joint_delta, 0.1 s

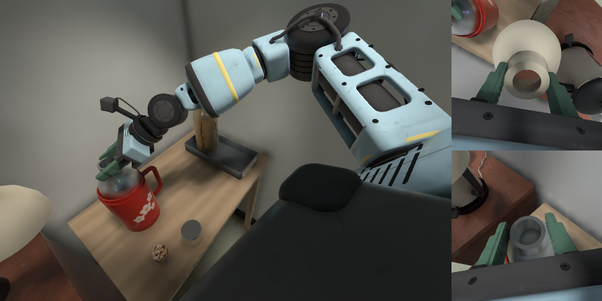R joints -41 145 56 104 136 -11 144, 572 -31 250, 32 77 -54, 92 -38 1, 50. L joints 154 26 -108 91 -58 89 92, 499 121 369, 0 0 -100, -54 84 1, 52. Torso joints 399. Base. Camera 177 -56 567, 53 -49 -70, -68 -73 0

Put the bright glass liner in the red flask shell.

R500500500500500499500519 L500500500500500500500487
